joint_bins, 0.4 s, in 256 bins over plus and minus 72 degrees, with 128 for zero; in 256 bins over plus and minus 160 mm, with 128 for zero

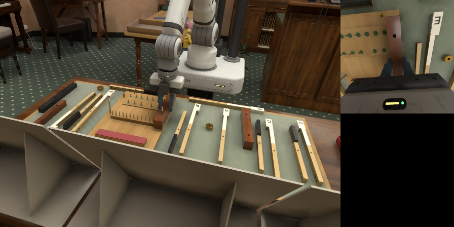R joints 8 25 121 0 34 -8, 500 -60 59, 0 0 -100, -1 100 0, 28. Torso joints 513. Base. Camera 1230 125 529, -81 -19 -55, -25 97 4

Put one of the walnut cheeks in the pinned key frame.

128 129 128 128 127 128 0 128 128 128 128
